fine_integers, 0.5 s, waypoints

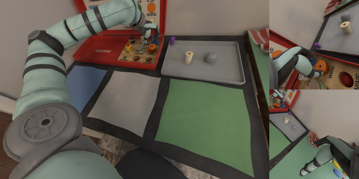R 477 -203 272, 0 0 -100, 96 29 0, 81, tips 13 -10 103, 18 89 104, 3 90 105. L 616 312 72, 0 0 -100, -97 23 0, 41, tips 13 -13 105, 18 -66 105, 4 -66 105. Base. Head 38 42. Camera 226 52 385, 33 46 -83, 58 -79 -20
47696,-20305,27221,18751,25184,-16,8060,1263,-1034,10330,1784,8898,10428,338,8962,10528,61585,31222,7156,-19446,24630,-29,4090,1261,-1273,10453,1789,-6614,10545,353,-6632,10549,0,0,0,6620,7340

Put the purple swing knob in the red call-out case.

47724,-20314,27214,18757,25193,1,8060,1258,-1031,10331,1784,8896,10429,337,8960,10529,66916,28031,10468,-19464,24658,-15,3757,1247,-1386,10486,1740,-6433,10498,355,-6490,10601,0,0,0,6643,7312
